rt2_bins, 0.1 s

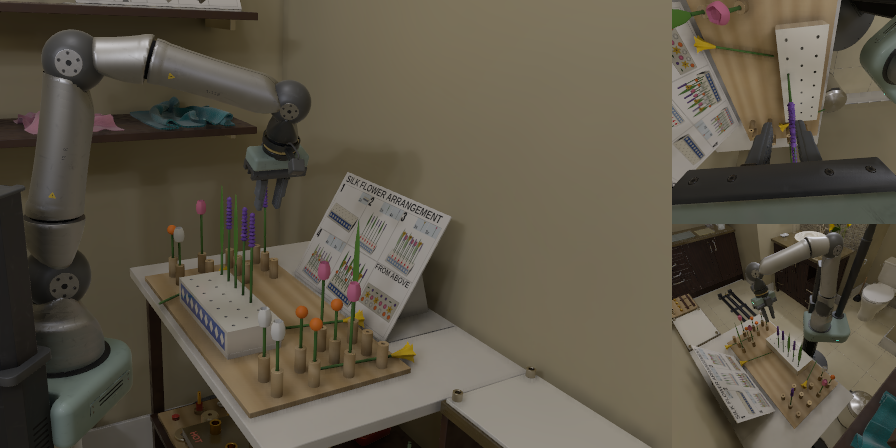R 271 -317 302, 26 26 -93, -70 72 1, 28. Camera -920 -733 670, 93 21 -31, 24 -97 4

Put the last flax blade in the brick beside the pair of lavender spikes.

0 128 110 132 128 128 128 187
